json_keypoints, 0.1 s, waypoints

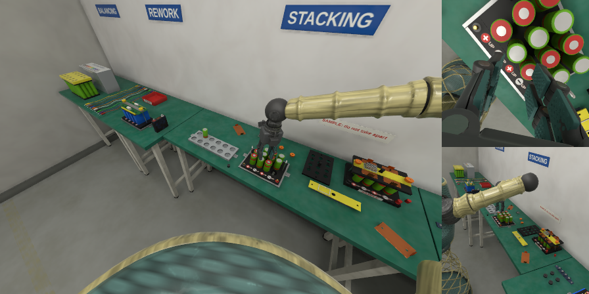R 636 -116 133, 1 -2 -100, 24 -97 2, 39. Camera 129 12 644, 71 12 -70, 17 -99 0
{"arm": {"points": [635.5, -113.9, 253.0, 629.3, -87.3, 132.5, 643.3, -145.1, 133.7]}}

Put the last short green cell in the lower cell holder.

{"arm": {"points": [673.0, -45.4, 252.8, 666.6, -19.2, 132.1, 680.5, -76.9, 133.4]}}
